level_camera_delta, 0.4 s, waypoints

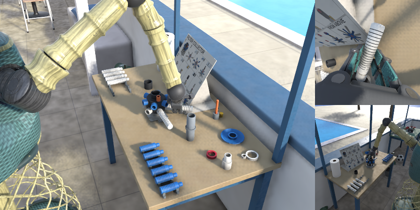R 94 912 1294, 9 81 58, -12 59 -80, 33. Base. Camera 1775, -1 57 82, 100 2 0

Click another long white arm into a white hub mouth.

R495421468484500503504 B500500500
